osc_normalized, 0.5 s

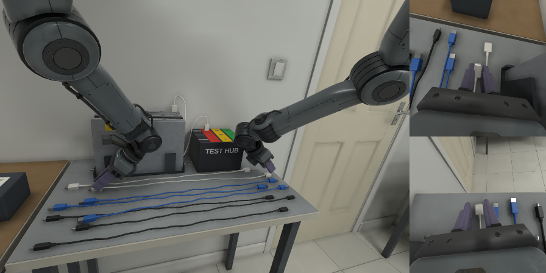R 438 -322 46, 13 -70 -71, -98 -18 0, 29. L 445 285 24, 0 71 -70, 100 0 0, 19. Base. Camera -144 156 405, 89 -30 -35, -29 -95 10

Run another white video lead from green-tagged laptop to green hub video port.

[0.000, 0.004, -0.098, -0.004, -0.002, -0.104, 0.39, 0.000, 0.000, 0.000, 0.000, 0.000, 0.000, 1.00, 0.000, 0.000, 0.000]
